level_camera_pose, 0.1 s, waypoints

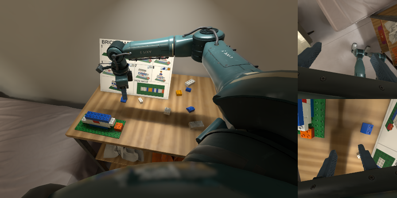R -117 424 448, -1 100 0, -19 -1 98, 48. L -548 248 20, 0 100 0, 78 0 63, 110. Base. Head -39 46. Camera 545, 0 72 69, 100 0 0
R471606362499600500481499598048 L363562255500600500578500563110 B500500500 E500500

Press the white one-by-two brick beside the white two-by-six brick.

R484613372499600500465500594048 E501500
